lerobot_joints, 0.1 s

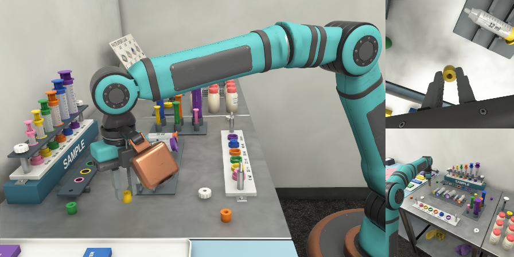R joints 0 23 76 0 81 -105, 886 -1 50, 1 0 -100, -97 -26 -1, 21. Camera 941 641 430, -29 -88 -36, -94 33 -4
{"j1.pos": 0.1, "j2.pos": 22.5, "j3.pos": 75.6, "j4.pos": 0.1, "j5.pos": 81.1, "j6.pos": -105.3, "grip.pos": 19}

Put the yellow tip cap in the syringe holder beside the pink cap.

{"j1.pos": 1.1, "j2.pos": 15.3, "j3.pos": 84.8, "j4.pos": 0.1, "j5.pos": 79.3, "j6.pos": -106.3, "grip.pos": 0}
